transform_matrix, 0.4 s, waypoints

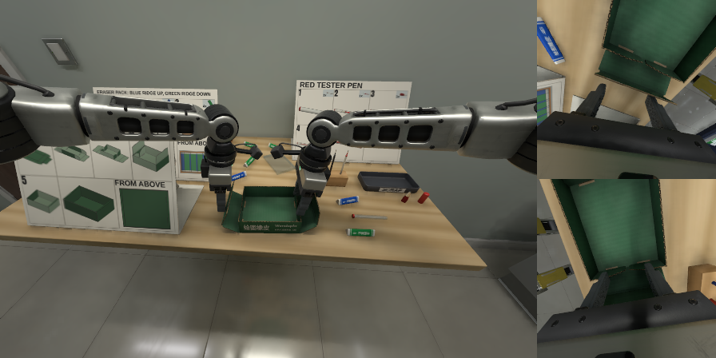R 458 -83 55, 0 14 -99, 100 -1 0, 62. L 469 127 61, 0 14 -99, -99 -15 -2, 70. Base. Head 0 40. Camera 122 0 412, 77 0 -64, 0 -100 0
right matrix: 0.005 1.000 0.000 0.458 0.990 -0.005 0.139 -0.083 0.139 0.000 -0.990 0.055; gripper: 0.062
left matrix: 0.150 -0.989 0.001 0.469 -0.978 -0.148 0.144 0.127 -0.142 -0.022 -0.990 0.061; gripper: 0.070
base: 0.000 0.000 0.000
head: 0.000 0.699

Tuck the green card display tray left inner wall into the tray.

right matrix: 0.005 1.000 0.001 0.460 0.991 -0.005 0.137 -0.083 0.137 0.000 -0.991 0.042; gripper: 0.060
left matrix: 0.386 -0.922 -0.002 0.467 -0.922 -0.386 0.032 0.104 -0.031 -0.010 -0.999 0.066
